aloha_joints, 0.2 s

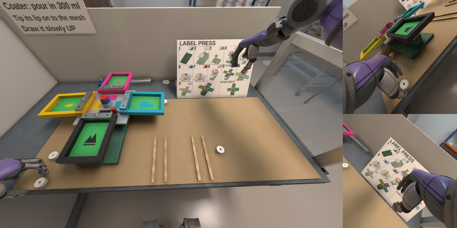R joints 142 59 -109 86 93 -55 14, 618 -304 229, 0 0 -100, 97 25 0, 39, tips 15 20 124, 24 73 125, 6 74 125, -10 40 66. L joints 108 126 -107 128 97 -30 -28, 266 430 52, 0 0 -100, -95 31 0, 42, tips 15 -18 124, 24 -76 126, 6 -76 125, -10 -40 66. Torso joints 388. Base. Head -3 50. Camera 177 -4 464, 65 -3 -76, -4 -100 0
[1.885, 2.203, -1.872, 2.225, 1.697, -0.530, -0.495, 0.44, 0.015, -0.018, 0.124, 0.024, -0.076, 0.126, 0.006, -0.076, 0.125, -0.010, -0.040, 0.066, 2.473, 1.025, -1.896, 1.507, 1.625, -0.961, 0.239, 0.41, 0.015, 0.020, 0.124, 0.024, 0.073, 0.125, 0.006, 0.074, 0.125, -0.010, 0.040, 0.066, 0.388, 0.000, 0.000, 0.000, -0.044, 0.868]

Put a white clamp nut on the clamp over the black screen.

[1.881, 2.176, -1.918, 2.204, 1.677, -0.484, -0.497, 0.42, 0.015, -0.020, 0.124, 0.024, -0.074, 0.126, 0.006, -0.075, 0.125, -0.010, -0.040, 0.066, 2.473, 1.026, -1.896, 1.507, 1.625, -0.961, 0.239, 0.41, 0.015, 0.019, 0.124, 0.024, 0.073, 0.125, 0.006, 0.074, 0.125, -0.010, 0.040, 0.066, 0.388, 0.000, 0.000, 0.000, -0.045, 0.868]
